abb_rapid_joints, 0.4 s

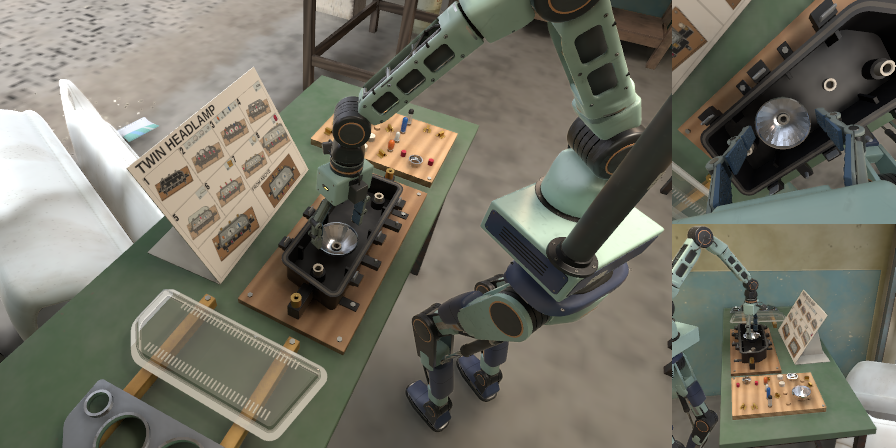R joints -70 35 -8 106 7 38 47, 252 433 71, 2 1 -100, 18 -98 -1, 104. Torso joints 391. Base. Camera -259 779 765, 56 -37 -74, -49 -87 6
MoveAbsJ [-69.8,35.1,-8.4,106.1,7.2,38.1,47.0], vmax, fine, tool0;
g_MoveTo 104.2;
Set_torso [391.2];
Set_base [0.0,0.0,0.0];

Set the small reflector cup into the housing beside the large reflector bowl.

MoveAbsJ [-60.8,31.2,-8.5,106.5,6.3,41.5,37.0], vmax, fine, tool0;
g_MoveTo 66.2;
Set_base [-0.2,-0.1,0.0];
